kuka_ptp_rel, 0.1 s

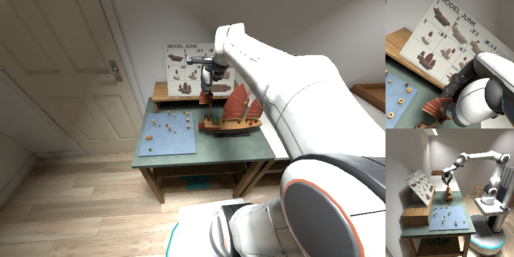R joints 3 -12 107 -12 49 -11, 597 -2 286, 11 2 -99, 99 -7 11, 0, tips 21 56 176, 33 73 178, 8 73 177, -14 60 80, -29 55 75. Torso joints 382. Base. Head -8 47. Camera 20 145 648, 67 -10 -73, -14 -99 0

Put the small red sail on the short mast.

PTP_REL {A1 -0.04, A2 0.05, A3 0.42, A4 0.13, A5 -0.56, A6 0.21}
